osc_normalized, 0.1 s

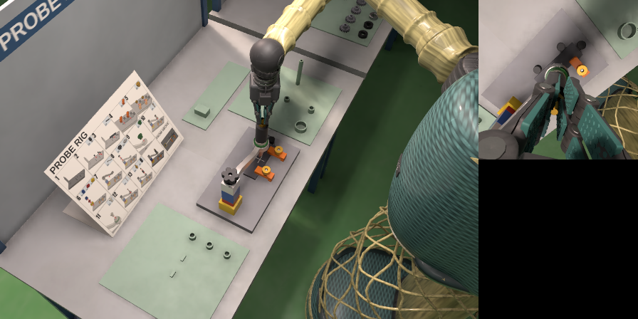R 590 -116 238, 0 1 -100, -95 -32 0, 9. Base. Camera 401 727 1281, 16 -53 -83, -95 -31 1

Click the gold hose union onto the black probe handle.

[0.000, 0.001, -0.018, 0.000, 0.000, 0.000, 1.00, 0.000, 0.000, 0.000]
